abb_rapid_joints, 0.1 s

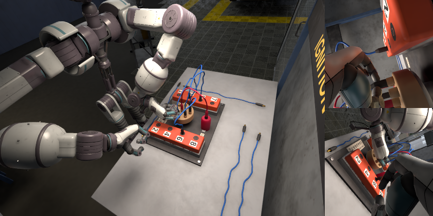R joints 110 93 -120 124 126 -36 -100, 471 -334 192, 48 17 -86, -10 98 15, 6, tips 24 39 133, 26 77 135, 8 54 93. L joints 108 -13 -143 123 29 -116 85, 496 -44 141, 71 65 -29, -70 71 -12, 4, tips 22 -42 133, 27 -76 137, 9 -56 79. Torso joints 562. Base. Camera 800 -596 807, -43 57 -70, 87 48 -14
T_ROB_R: MoveAbsJ [110.0,92.7,-120.5,124.5,125.6,-36.2,-99.5], vmax, fine, tool0;
T_ROB_R: g_MoveTo 6.1;
T_ROB_R: Set_thumb [24.4,39.4,133.4];
T_ROB_R: Set_index [26.3,77.3,135.1];
T_ROB_R: Set_middle [8.1,54.4,93.2];
T_ROB_L: MoveAbsJ [107.7,-13.4,-142.9,123.2,29.0,-115.6,85.4], vmax, fine, tool0;
T_ROB_L: g_MoveTo 3.6;
T_ROB_L: Set_thumb [21.7,-41.5,133.0];
T_ROB_L: Set_index [26.8,-75.7,137.1];
T_ROB_L: Set_middle [8.8,-55.5,78.6];
Set_torso [562.3];
Set_base [0.0,0.0,0.0];

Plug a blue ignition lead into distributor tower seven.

T_ROB_R: g_MoveTo 5.8;
T_ROB_R: Set_thumb [24.3,39.3,133.4];
T_ROB_R: Set_index [26.7,77.4,135.1];
T_ROB_R: Set_middle [8.0,54.4,93.3];
T_ROB_L: MoveAbsJ [107.7,-13.3,-143.0,123.3,29.0,-115.6,85.5], vmax, fine, tool0;
T_ROB_L: g_MoveTo 8.5;
T_ROB_L: Set_thumb [23.7,-38.5,133.0];
T_ROB_L: Set_index [25.8,-79.8,135.5];
T_ROB_L: Set_middle [8.8,-55.5,85.6];
